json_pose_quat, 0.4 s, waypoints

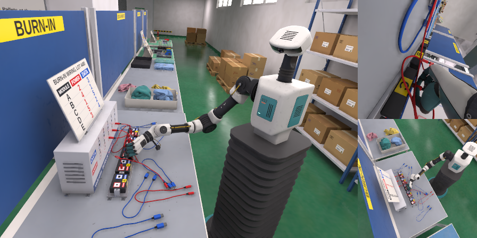R 626 -424 903, 81 -46 -36, 49 87 0, 0, tips 19 36 106, 19 56 108, 7 45 62, -10 43 56, -22 42 51. Base. Camera 945 538 1619, -51 -74 -44, -84 54 8
{"arm": {"position": [0.626, -0.424, 0.903], "rotation": [0.546, 0.211, 0.798, -0.142], "gripper": 0.000, "thumb": [0.019, 0.036, 0.106], "index": [0.019, 0.056, 0.108], "middle": [0.007, 0.045, 0.062], "ring": [-0.010, 0.043, 0.056], "little": [-0.022, 0.042, 0.051]}, "base": [0.000, 0.000, 0.000]}

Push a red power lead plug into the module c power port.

{"arm": {"position": [0.627, -0.424, 0.905], "rotation": [0.548, 0.211, 0.797, -0.143], "thumb": [0.021, 0.049, 0.098], "index": [0.022, 0.042, 0.099], "ring": [-0.011, 0.043, 0.055]}}
